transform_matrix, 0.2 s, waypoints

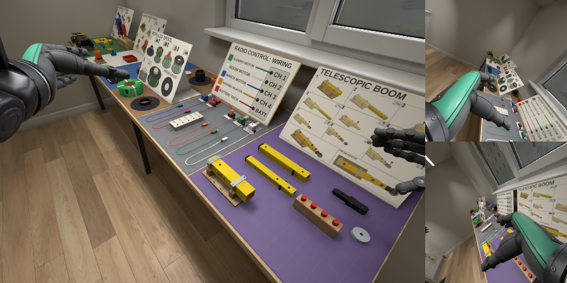R 382 -328 284, 33 89 -31, 94 -30 14, 96, tips 15 -12 123, 21 106 124, 4 106 125, -13 107 122, -28 104 102. L 545 168 392, 77 -56 -31, -61 -78 -10, 96, tips 15 12 123, 21 -106 124, 4 -106 125, -13 -107 122, -28 -104 102. Base. Camera 156 -6 520, 77 -6 -63, -7 -100 1
right matrix: -0.031 0.943 0.332 0.382 0.336 -0.303 0.892 -0.328 0.941 0.139 -0.307 0.284; gripper: 0.096; thumb: 0.015 -0.012 0.123; index: 0.021 0.106 0.124; middle: 0.004 0.106 0.125; ring: -0.013 0.107 0.122; little: -0.028 0.104 0.102
left matrix: 0.191 -0.614 0.766 0.545 -0.268 -0.784 -0.561 0.168 0.944 -0.098 -0.314 0.392; gripper: 0.096; thumb: 0.015 0.012 0.123; index: 0.021 -0.106 0.124; middle: 0.004 -0.106 0.125; ring: -0.013 -0.107 0.122; little: -0.028 -0.104 0.102
base: 0.000 0.000 0.000

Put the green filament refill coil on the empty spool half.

right matrix: -0.031 0.943 0.332 0.383 0.335 -0.303 0.892 -0.329 0.942 0.139 -0.307 0.284
left matrix: 0.191 -0.614 0.766 0.546 -0.268 -0.783 -0.561 0.168 0.944 -0.098 -0.314 0.391
base: 0.035 0.049 -0.029
